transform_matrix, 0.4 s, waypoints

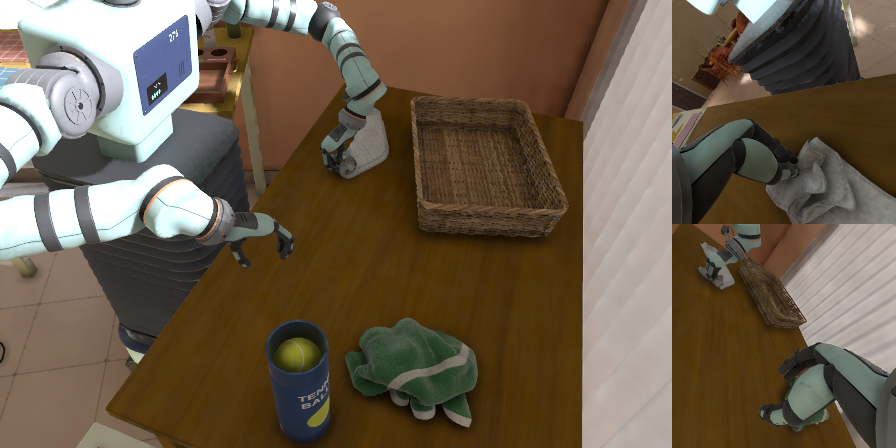R 431 -300 950, 7 6 -100, 77 64 9, 44, tips 13 11 104, 18 68 105, 4 68 106. L 414 143 801, 8 10 -99, 62 77 13, 0, tips 12 -32 105, 18 -40 105, 4 -41 105. Base. Camera 686 -743 1514, -21 68 -70, 96 29 0
right matrix: -0.639 0.766 0.067 0.431 0.769 0.636 0.062 -0.300 0.004 0.091 -0.996 0.950; gripper: 0.044; thumb: 0.013 0.011 0.104; index: 0.018 0.068 0.105; middle: 0.004 0.068 0.106
left matrix: -0.778 0.622 0.085 0.414 0.628 0.772 0.097 0.143 -0.005 0.129 -0.992 0.801; gripper: 0.000; thumb: 0.012 -0.032 0.105; index: 0.018 -0.040 0.105; middle: 0.004 -0.041 0.105
base: 0.000 0.000 0.000

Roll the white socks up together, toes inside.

right matrix: -0.641 0.765 0.064 0.430 0.768 0.638 0.061 -0.300 0.005 0.089 -0.996 0.950; gripper: 0.045
left matrix: -0.822 0.570 0.008 0.427 0.566 0.818 -0.103 0.163 -0.065 -0.080 -0.995 0.838; thumb: 0.016 -0.059 0.092; index: 0.015 -0.024 0.097; middle: 0.004 -0.034 0.101
